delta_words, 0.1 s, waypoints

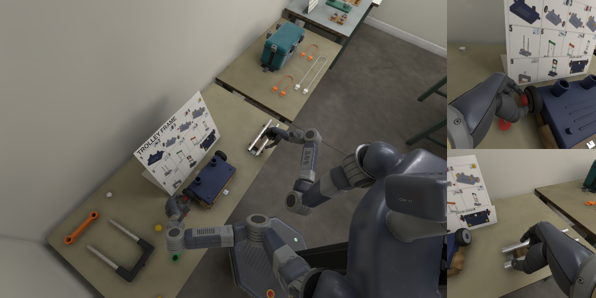R 309 924 580, -60 77 -23, -35 0 94, 28, tips 15 17 125, 15 76 125, 6 43 74, -10 40 66, -21 39 60. L -77 967 279, 46 70 55, 81 -9 -58, 12, tips 12 -29 123, 15 -68 125, 6 -45 62, -10 -43 56, -22 -42 51. Base. Camera 1016, 9 87 49, 99 -10 0

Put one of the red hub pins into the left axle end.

R right 1 down 1 away 1 ccw 1 close 1t500501499i500500500m500500500r500500500l500500500 L right 6 away 5 tipaway 0 open 5t500505500i500497500r500501500l500500500 B500500500
